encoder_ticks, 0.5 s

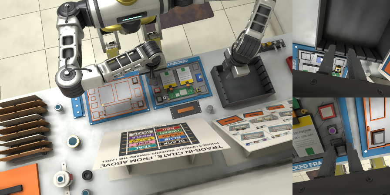R joints 102 9 -94 115 -80 83 -74, 285 32 33, 0 0 -100, -1 -100 0, 21. L joints 124 70 -112 113 -76 95 -50, 381 325 96, 0 0 -100, 100 -1 0, 24. Torso joints 229. Base. Camera 668 -67 989, -29 5 -96, 25 97 -2
3214,2152,976,3360,1141,2991,1201,21,3463,2850,775,3329,1186,3135,1482,24,229,0,0,2048

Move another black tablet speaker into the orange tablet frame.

3238,2347,972,3505,1155,3000,1151,18,3472,2848,768,3328,1189,3135,1481,24,228,0,0,2048
